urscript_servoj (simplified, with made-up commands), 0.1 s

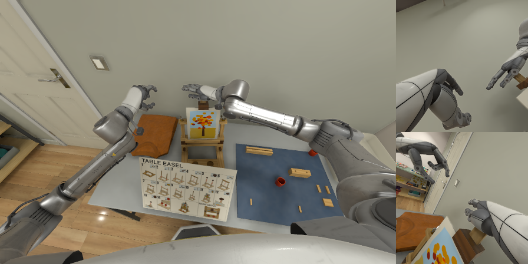R joints 45 46 -54 109 41 -39 35, 680 -62 336, 18 34 -92, 72 59 36, 39, tips 30 105 101, 29 155 105, 5 166 110, -19 156 105. L joints 19 39 -35 116 -17 -26 59, 663 131 418, 71 -38 -59, -53 26 -80, 28, tips 14 -20 134, 16 -82 135, 7 -47 80, -11 -44 71. Torso joints 884. Base. Camera 131 -8 826, 62 -7 -79, -11 -99 0
right: servoj([0.7827, 0.8003, -0.9472, 1.9028, 0.7070, -0.6760, 0.6186])
right: rq_move(158)
right: set_thumb([0.030, 0.105, 0.101])
right: set_index([0.029, 0.155, 0.105])
right: set_middle([0.005, 0.166, 0.110])
right: set_ring([-0.019, 0.156, 0.105])
left: servoj([0.3389, 0.6727, -0.6084, 2.0233, -0.2926, -0.4572, 1.0279])
left: rq_move(185)
left: set_thumb([0.014, -0.020, 0.134])
left: set_index([0.016, -0.082, 0.135])
left: set_middle([0.007, -0.047, 0.080])
left: set_ring([-0.011, -0.044, 0.071])
set_torso([0.884])
set_base([0.000, 0.000, 0.0000])

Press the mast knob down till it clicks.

right: servoj([0.7618, 0.7903, -0.9526, 1.8914, 0.6911, -0.6649, 0.6149])
right: set_thumb([0.030, 0.104, 0.101])
left: servoj([0.3419, 0.6717, -0.6091, 2.0180, -0.2907, -0.4559, 1.0280])
left: set_thumb([0.013, -0.019, 0.134])
set_base([0.000, 0.000, -0.0004])
